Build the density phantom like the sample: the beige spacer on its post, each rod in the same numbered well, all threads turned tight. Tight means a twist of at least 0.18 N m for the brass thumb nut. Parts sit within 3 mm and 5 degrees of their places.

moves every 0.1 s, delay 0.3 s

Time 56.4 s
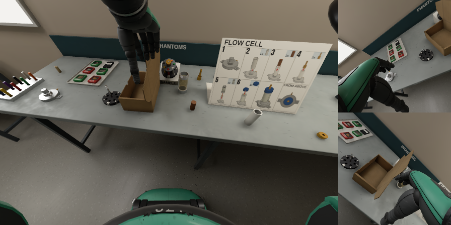C551 R480540321500600500499500600096t515488623i521606624m504606625r487607622l472604602e566503294 L384528309500600499501499400096t515512623i521394624m504394625r487393622l472396602e372537225 E500543

hold
E490499
E466497
E433495
E401493
E381491
E378491
E392492
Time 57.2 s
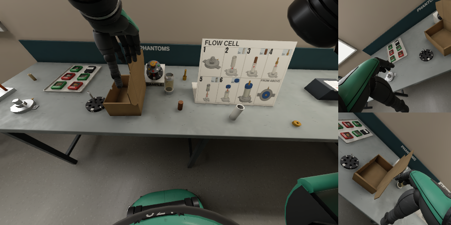C550 R460540314500600500476500597096t515488623i521606624m504606625r487607622l472604602e550503307 L368528280500600499523499403096t515512623i521394624m504394625r487393622l472396602e376537195 E486542

E422494
hold
hold
hold
hold
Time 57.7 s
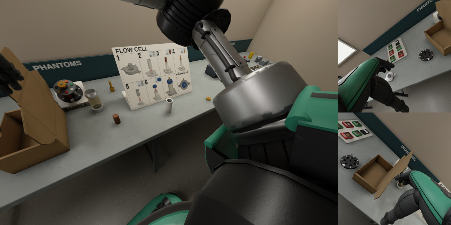C545 R423542281500600500430500571096t515488623i521606624m504606625r487607622l472604602e504505321 L361530206500600499569499428096t515512623i521394624m504394625r487393622l472396602e411538137 E456540

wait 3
E505500
E523500
E551500
E584500
E613500
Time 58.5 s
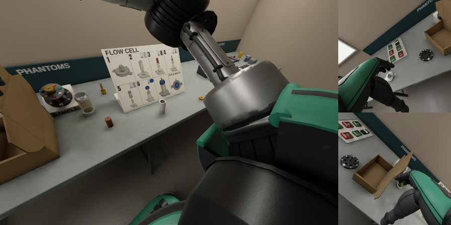C545 R424542283500600500431500572096t515488623i521606624m504606625r487607622l472604602e505505321 L360530208500600499568499427096t515512623i521394624m504394625r487393622l472396602e409538138 E457540

E636500
E650500
E654500
E647500
E631500
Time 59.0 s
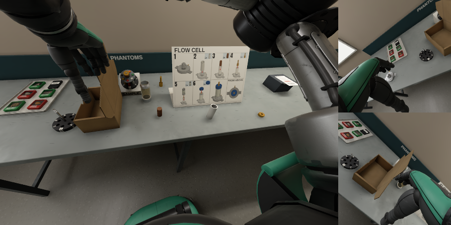C548 R467541316500600500484500599096t515488623i521606624m504606625r487607622l472604602e556504302 L373529290500600499516499401096t515512623i521394624m504394625r487393622l472396602e374538205 E491540

E606500
E574500
hold
hold
hold
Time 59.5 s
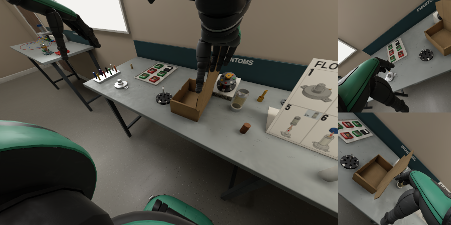C547 R528541318500600500548500588096t515488623i521606624m504606625r487607622l472604602e590504252 L438529356499600500451499413096t515512623i521394624m504394625r487393622l472396602e386538288 E529540

hold
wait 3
B500502500
B499509500
B498519500
B497529500
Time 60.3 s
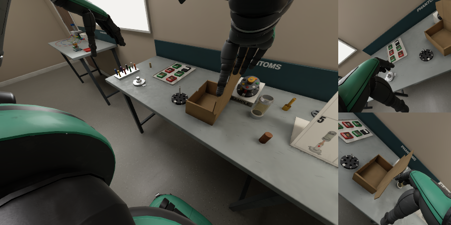C546 R534541316500600500554500584096t515488623i521606624m504606625r487607622l472604602e591504246 L446530359499600500446499416096t515512623i521394624m504394625r487393622l472396602e390538295 E533540

B496537500
R496500502 B495542500
B495543500
B495540500
B496533500
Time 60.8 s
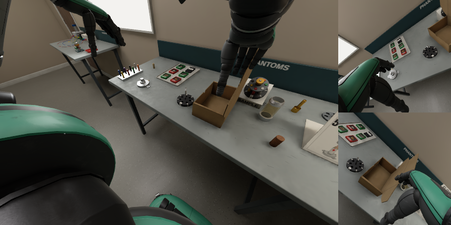C546 R534541316500600500554500584096t515488623i521606624m504606625r487607622l472604602e588504247 L446530359499600500446499416096t515512623i521394624m504394625r487393622l472396602e387538296 E533540

B497524500
B499514500
B500506499
B503508497
B506517493
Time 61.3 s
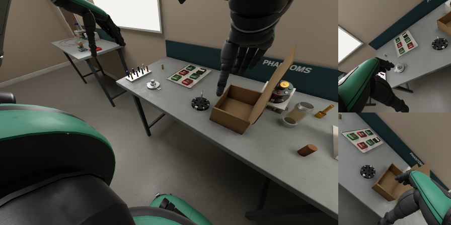C546 R534541316501600500554500584096t515488623i521606624m504606625r487607622l472604602e592504246 L446530359500600499446499416096t515512623i521394624m504394625r487393622l472396602e391538295 E533540

B510527488
B513537484
B516545481
B519551477
B521556475
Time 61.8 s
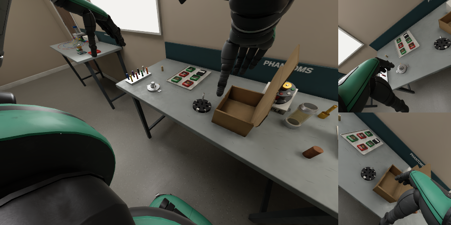C546 R534541316500600500554500584096t515488623i521606624m504606625r487607622l472604602e590504247 L446529360499600500446499416096t515512623i521394624m504394625r487393622l472396602e389538296 E533540

B522560473
B523562473
B524563472
B523563473
B522560473
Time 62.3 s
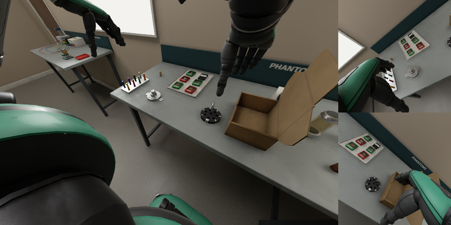C546 R534541316500600500554500584096t515488623i521606624m504606625r487607622l472604602e591504246 L446530360499600500446499416096t515512623i521394624m504394625r487393622l472396602e390538295 E533540

B521556475
B519551477
L502498498 B516545481
B513537484
B510528487
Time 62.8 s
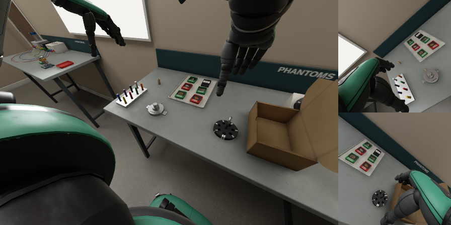C546 R534541316500600500554500584096t515488623i521606624m504606625r487607622l472604602e591504246 L446530359499600499446499416096t515512623i521394624m504394625r487393622l472396602e390538295 E533540

B507518491
B503509496
hold
hold
hold
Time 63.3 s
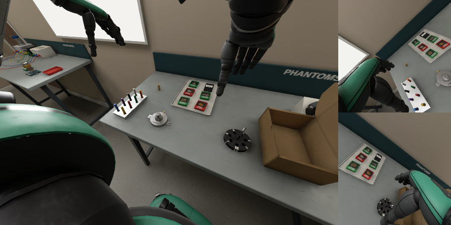C546 R534541316500600499554500584096t515488623i521606624m504606625r487607622l472604602e591504245 L446530359499600499446499416096t515512623i521394624m504394625r487393622l472396602e390538294 E533540

hold
hold
hold
hold
hold
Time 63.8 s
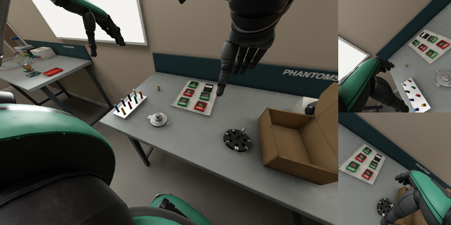C546 R534541316500600500554500584096t515488623i521606624m504606625r487607622l472604602e591504246 L446530359499600500446499416096t515512623i521394624m504394625r487393622l472396602e390538295 E533540

hold
Li499500500m500510500r500504501
Li497500500m500534493r500524499l501512505
Li495500500m501554471r501557481l505543504
Li495500500m502547457r502558455l507562480
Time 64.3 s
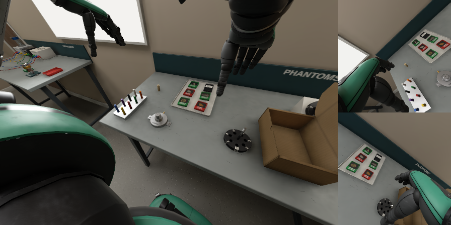C546 R534541316500600500554500584096t515488623i521606624m504606625r487607622l472604602e591504246 L446529359499600500446499416096t515512623i521394624m504394625r487393622l472396602e390538295 E533540

Lm502524463r502535451l505548456
Lr501510470l502519460
Lm500502493r501501490l500501477
Lm500501495l501500495
Lr500499495l501499496
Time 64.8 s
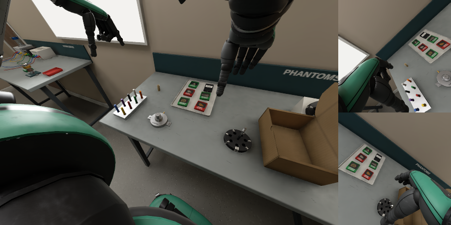C546 R534541316500600500554500584096t515488623i521606624m504606625r487607622l472604602e591504246 L446530359499600500446499416072t515512623i515395624m506455581r489460575l479463574e390538295 E533540

Lr500499496
L500500500r500500498l500500499
L500501502r500500499l500500499
L500504504500499499500
L500506507
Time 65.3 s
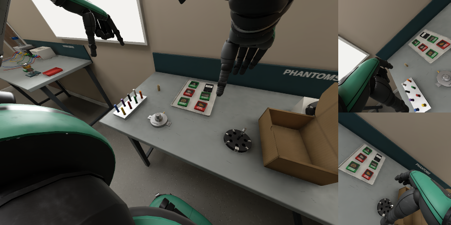C546 R534541316500600500554500584096t515488623i521606624m504606625r487607622l472604602e591504246 L446530359499600500446499416071t515512623i515395624m506457574r490460567l479461560e390538295 E533540

Re500500500 L500509509499498499500e502506503
L501511511499498499500e504507505
L502512513500498498500e503509503
L504514514500498498500e503508503
L505516515499498499500e505507506
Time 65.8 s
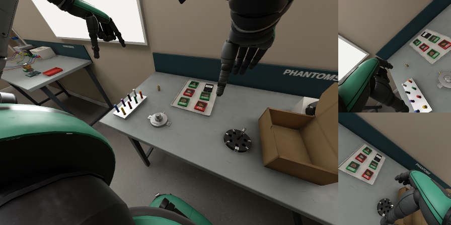C546 R534541316500600500554500584096t515488623i521606624m504606625r487607622l472604602e591504246 L446533363501600499448499415071t515512623i515395624m506457574r490460566l479461559e391540296 E533540

L506518516499498499500e505508506
L508518517500498499500e506508507
L510518516e507508508
L512517515e507507508
L512517514e507506508
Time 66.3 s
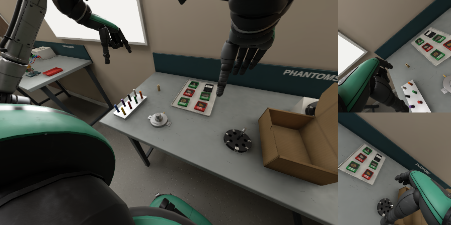C546 R534541316500600500554500584096t515488623i521606624m504606625r487607622l472604602e591504246 L449543372503600497451499413071t515512623i515395624m506457574r490460566l479461559e393544299 E533540

L513515513e508505509
L513513513501500501500e508505508
L513512511e508505508
L512511509502500501500e506504506
L510509507e505503505
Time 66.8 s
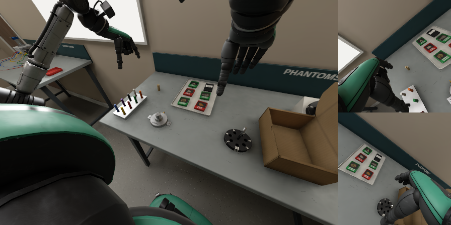C546 R534541316500600500554500584096t515488623i521606624m504606625r487607622l472604602e591504246 L455551379503600498452499412071t515512623i515395624m506457574r490460566l479461559e397546304 E533540

L508506506501501501500e505502505
L505504504
L503502502
hold
hold
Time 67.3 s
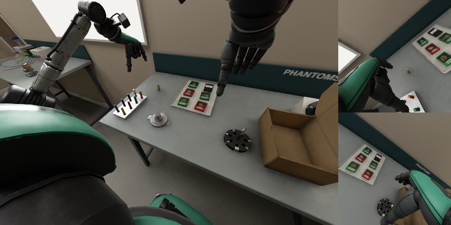C546 R534541316500600500554500584096t515488623i521606624m504606625r487607622l472604602e591504246 L460556384500600499451500413071t515512623i515395624m506457574r490460566l479461559e400548306 E533540

hold
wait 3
R508495495 L504506506t500498501i500508502
R517490489 L508512512500499501500t500493502i500513502
R529485483 L510515516t500488501i500516501
R537481478 L511516518t500487501i500512500
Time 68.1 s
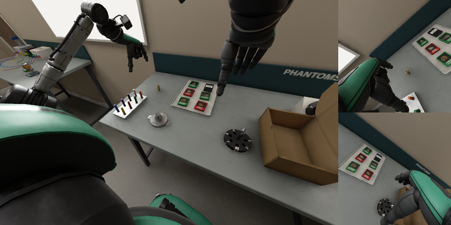C546 R535541315500600500554500584096t515488623i521606624m504606625r487607622l472604602e592504245 L461557385501600500451500413070t515512623i515397624m506457574r490460566l479461559e400548307 E533540

R540478475 L511517518t500491500i500510500
R540478475 L510518518501499500500i500512500
R540478475 L510518518t500496499i500511500
R541477475 L511518518t500492500i500505500
R541479475 L511518518500499500500t500490500i500505500
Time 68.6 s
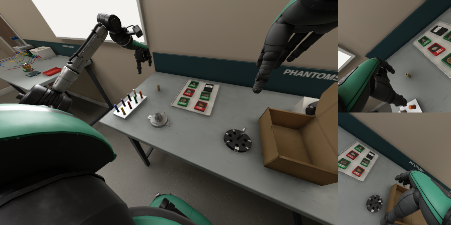C546 R552532305500600500554500584096t515488623i521606624m504606625r487607622l472604602e604505229 L465566393500600499452499412045t515496625i515417626m506457574r490460566l479461559e408553313 E533540

R541480475500501500500 L510518518t500491500
R541482473 L510519517501499499500t500491500
R542484472t500502501i500498501m500497500r500497500l500498501 L509519516t500499499i500505499
R542486472t500508501i500492501m500492500r500492500l500494503 L507519513501499500500t501487498i502515497m500500498r500500498l500500499
R542488472t500511501i500489501m500488500r500488500l500492504 L506519510t500496500i500499500m500499500r500500501l500500501
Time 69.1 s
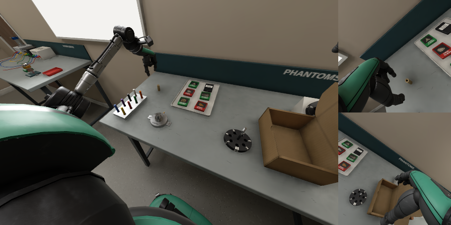C546 R574520292500600500554500584096t515488623i521606624m504606625r487607622l472604602e613508209 L471576403500600499453499412028t515485625i515427626m506457574r490460566l479461559e418558317 E533540

R542491471t500512500i500488500m500488500r500488500e503510466 L505518507t500491499i500504499m500500499r500500499l501500500
R542493470t500505501i500499500m500499500r500495500l501496502e502512465 L503517505t500502500i499492501m500500501r500500501l500500501
R542494469t500519501i500491501m500495500r500496500l501495502e500512468 L501517503
R542495469t500502500i500499500m500499500l500499501 L500516502
R541496469t501513499i500493500m500495500l500497501 L501516501
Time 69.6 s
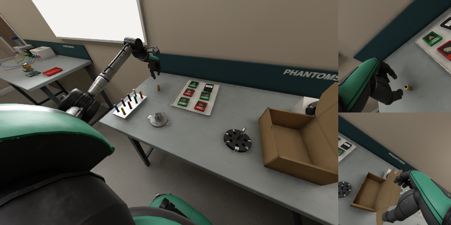C546 R600513275500600500554500584076t515501624i521593626m504593625r488592622l472596607e616515190 L475588409500600500454500411015t515475624i516433624m506457573r490460566l479461559e422562318 E533540

R539497471t500494499i500502499m500498500 L501514500
R531497478t500502500i500498500m500497500 L500509500
R521498485t499492500i500502500m500499500
R510499493
hold
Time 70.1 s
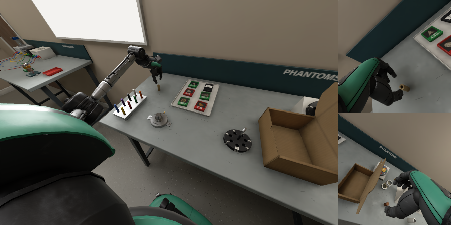C546 R619512260500600500554500584064t515510625i521588626m504590625r488590622l473589609e615521177 L475595410500600500454500411021t515478624i515428625m506457574r490460566l478461560e423564317 E533540

hold
hold
hold
L498508499t500498500i500502500
L496516499
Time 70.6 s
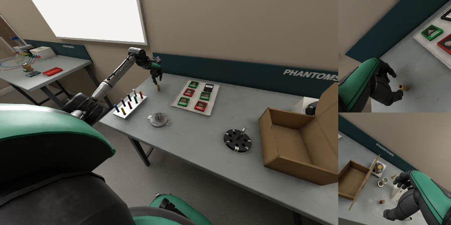C546 R623511258500600500554500584070t515504625i521589626m504589625r488590622l473588609e614522176 L475596410500600500454500411021t515478624i515428625m506457574r490460566l478461560e423564317 E533540

L497519499t500493499i500506499m500500498r500500498l501500498
L499516500t500501500i499500500m500500501r500499500l501500500
R500499499 L500510500t500497500i500504500m500499500r500500499l500500499
Lt500501501i500499501m500500501r500500501l500500501
Lt500498500i501503500
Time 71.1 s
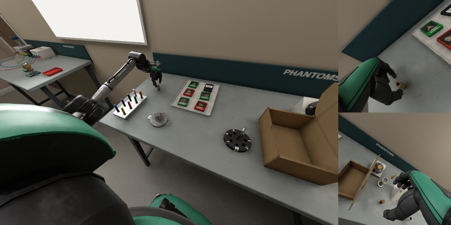C546 R623511258500600500554500584070t515504625i521589626m504589625r488590622l473588609e615522176 L474603410500600500454500411015t516474623i515431625m506457573r490460565l479461559e422566316 E533540

R500500500 Lt499500500i500501500
Lt500496500i500505500
hold
Li500505500
Lt500497500i500505500
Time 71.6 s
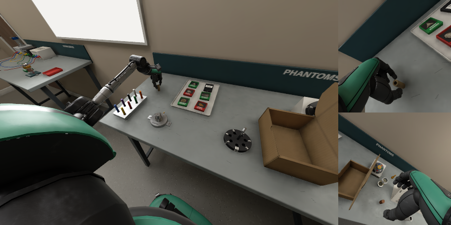C546 R623511257500600500554500584070t515504625i521589626m504589625r488590622l473588609e614522176 L474604410500600500454500411013t515473624i516433625m506457574r490460566l479461560e422567316 E533540

Lt499497500i500505500
Lt499497500i500505500
Lt500499500
Lt501496499i501505498r500500499
Lt502491497i502509496m500500497r500500497l500500498
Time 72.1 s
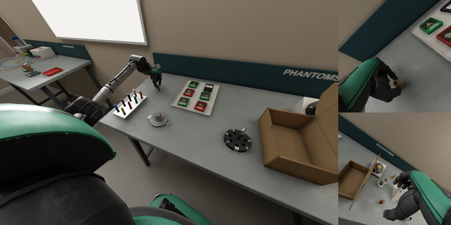C546 R623511257500600500554500584070t515504625i521589626m504589625r488590622l473588609e614522176 L474603410500600500454500411005t515469624i516441626m506457574r490460566l479461560e422567316 E533540

Lt502487496i502512495l501500497
Lm500500497r500500497
Lm500500497r500500497l501499497
Lm500500497r500500497
Lm500500497r500500497l500500498
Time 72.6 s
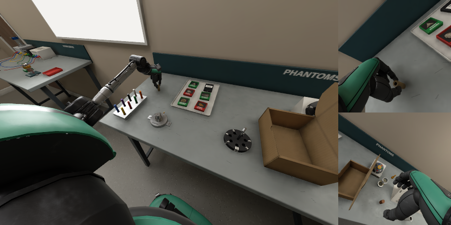C546 R623511257500600500554500584070t515504625i521589626m504589625r488590622l473588609e614522176 L474604410500600500454500411004t515468624i516442625m506457571r490460563l479461557e422567316 E533540

L500498500m500500497r500500497l500500498
L500490500
L500479499m500500497r500499498l500499498
L499466499
L499455499
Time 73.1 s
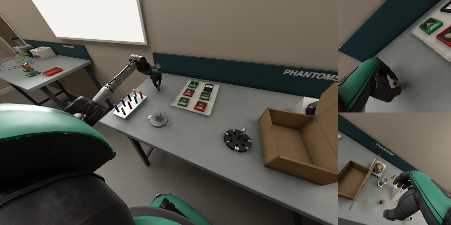C546 R623511257500600500554500584070t515504625i521589626m504589625r488590622l473588609e614522176 L474602410500600500454500411004t515468624i516442625m507456567r491460559l479460553e422566316 E533540

L501448498i502510497m500499498r499499499l500499499
L504450494
L515466482499504500500
L527484468500508500500i501511496r500499499l500500499
L534495461500510500500
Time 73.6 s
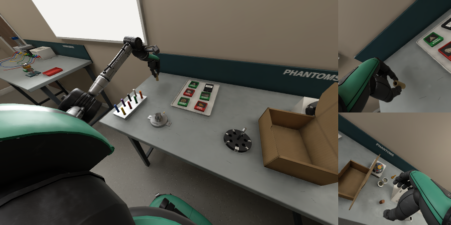C546 R623511257500600500554500584070t515504625i521589626m504589625r488590622l473588609e614522176 L475579409500600501454501411004t515468624i516442625m507455563r490459557l478458552e423559320 E533540

L535499460499510500500
L535500460499510500500
L536501459500510500500
L536501459500510500500
L535500460499509500500e507504502
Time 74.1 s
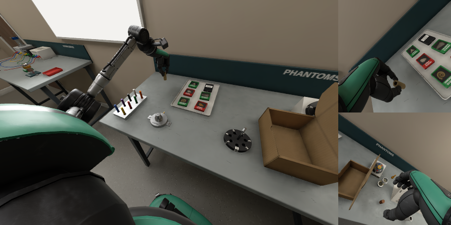C546 R623511257500600500554500584070t515504625i521589626m504589625r488590622l473588609e614522176 L494574387500600500438500421004t515468624i516442625m507455563r490458556l478458551e422562318 E533540

L535500460499509500500
L535499460500510500500
L535499460500510500500
L535500460499510500500
L535499460499510500500
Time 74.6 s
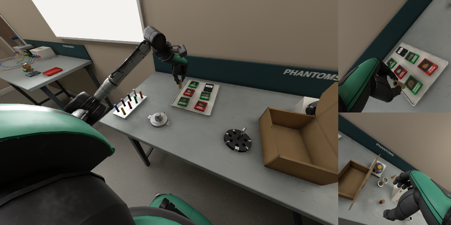C546 R623511257500600500554500584070t515504625i521589626m504589625r488590622l473588609e614522176 L513574365500600501425500434004t515468624i516442625m507455563r490458556l478458551e426565319 E533540

L535499460500509500500
L535500460500509499500
L535500460500510499500
L535499460500510500500
L535499461500510500500
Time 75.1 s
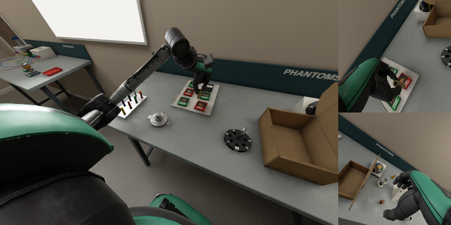C546 R623511257500600500554500584070t515504625i521589626m504589625r488590622l473588609e614522176 L531574345500600500415500447004t515468624i516442625m507455563r490458556l478458551e439569321 E533540

L535499460499509500500
L535500460499509500500
L535500461500510500500
L533500463500510500500
L524502471500509499500
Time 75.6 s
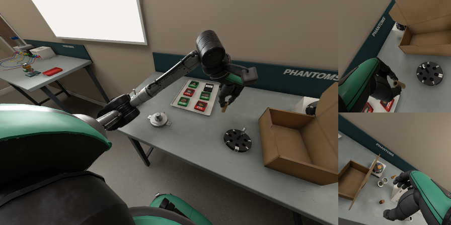C546 R623511257500600500554500584070t515504625i521589626m504589625r488590622l473588609e614522176 L550574323500600500407499463004t515468624i516442625m507455563r490458556l478458551e457570321 E533540

L515504482500508499500
L507503492500505499500
L502501498
hold
hold
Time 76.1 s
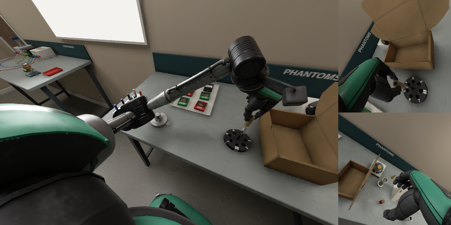C546 R623511257500600500554500584070t515504625i521589626m504589625r488590622l473588609e614522176 L562575310500600500403500478004t515468624i516442625m507455563r490458556l478458551e468571319 E533540

L500504501500500499500
L501509503500500498500
L501510503
L501509501
L500508500
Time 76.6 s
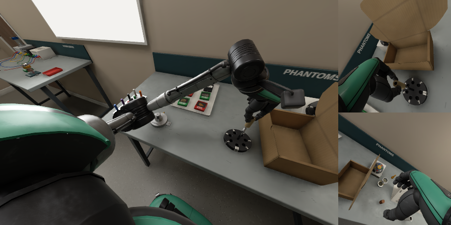C546 R623511257500600500554500584070t515504625i521589626m504589625r488590622l473588609e614522176 L563578311502600500403502478004t515468624i516442625m507455563r490458556l478458551e467572319 E533540

L500507500
L500504500
hold
hold
L500508500
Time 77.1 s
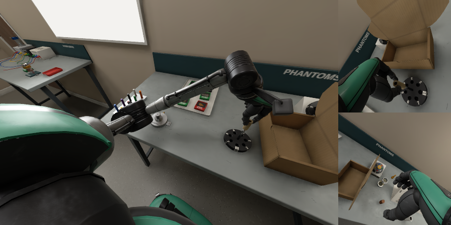C546 R623511257500600500554500584070t515504625i521589626m504589625r488590622l473588609e614522176 L563582311502600500403502478004t515468624i516442625m507455563r490458556l478458551e465574318 E533540

L500517500
L500523500
L500525500
L500525500
L500524500
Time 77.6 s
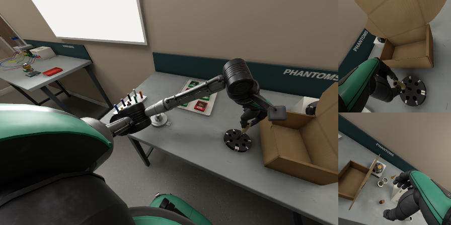C546 R623511257500600500554500584070t515504625i521589626m504589625r488590622l473588609e614522176 L563588311502600500403502478004t515468624i516442625m507455563r490458556l478458551e463577316 E533540

L500518500
L500511500t501491498i501508498r500499500
L500506500t500497499i500503499
Lt500501500i500499500r500501500
L500502500t500501500i500499500r500501500
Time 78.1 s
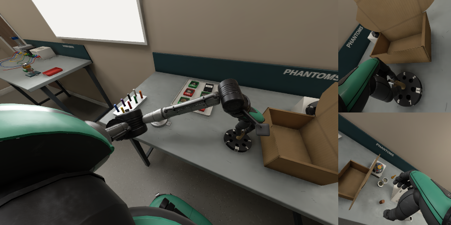C546 R623511257500600500554500584070t515504625i521589626m504589625r488590622l473588609e614522176 L563599311502600500403502478004t515468624i516442625m507455563r490458556l478458551e460581314 E533540

Lt500501500i500498500
Lt500502500i500498500
Lt500506500i499493500m500500502r500500501l500501501
Lt500506500i499492500m500500503r500502503
Lt500503500m500501509r500501506l500501504
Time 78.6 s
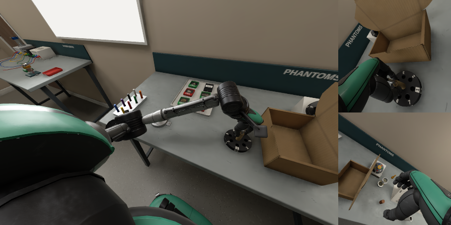C546 R623511257500600500554500584070t515504625i521589626m504589625r488590622l473588609e614522176 L563600311502600500403502478008t515471624i516440625m507455563r490458556l478458551e460581314 E533540

Li500497500m500501507
L500497500m500502505r500500503l501501506
L500489500i500499500m499500503r500500502
L499480499r500500502l501501504
L499470499m500499502r500500502
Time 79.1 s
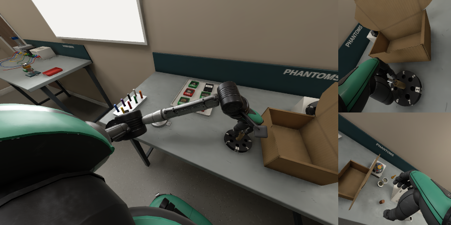C546 R623511257500600500554500584070t515504625i521589626m504589625r488590622l473588609e614522176 L563599311502600500403502478016t515475624i515431625m507457571r490459562l478460556e460581314 E533540

L500466500r500500502
L500470500r500500502
L499479500
L499489500
hold
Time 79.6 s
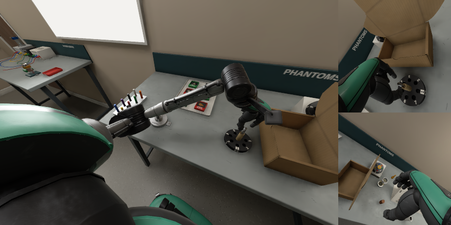C546 R623511257500600500554500584070t515504625i521589626m504589625r488590622l473588609e614522176 L563584311502600500403502478017t515475624i515430625m507456574r490460566l479461560e464576317 E533540

hold
hold
B500500506
B500500519
L500500500 B500500536
B500500550
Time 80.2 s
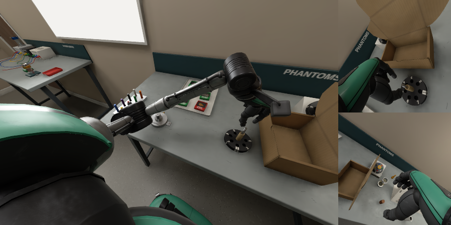C546 R623511257500600500554500584070t515504625i521589626m504589625r488590622l473588609e615522176 L563582311502600500403502478017t515475624i515430625m507456574r490460566l479461560e465575317 E533540

B500500560
B500500565
B500500566
B500500561
B500500551
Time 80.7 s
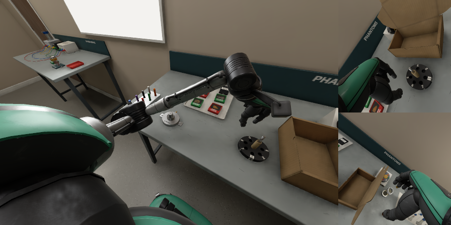C546 R623511257500600500554500584070t515504625i521589626m504589625r488590622l473588609e615522179 L563582311502600500403502478017t515475624i515430625m507456574r490460566l479461560e463575317 E533540

B500500538
B500500522
hold
hold
hold
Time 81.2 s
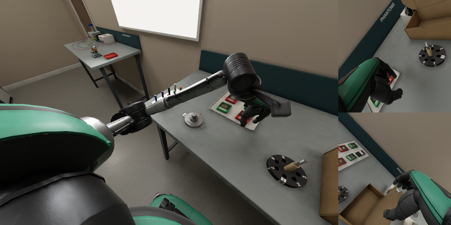C546 R623511257500600500554500584070t515504625i521589626m504589625r488590622l473588609e615522176 L563582311502600500403502478017t515475624i515430625m507456574r490460566l479461560e465575317 E533540

hold
hold
L494500508t500499500i500502500
L486500516t500497500i500505499r500500499
L478500526t500499500i500501500r499500500
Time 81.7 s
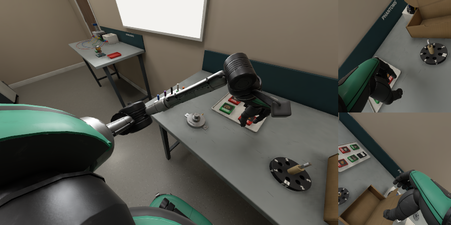C546 R623511257500600500554500584070t515504625i521589626m504589625r488590622l473588609e614522176 L563582311502600500403502478017t515475624i515430625m507456574r490460566l479461560e465575317 E533540

L472500534
L469500539500499500500t500501500
L468501540
L469501539r501500500
L469500539500500501500
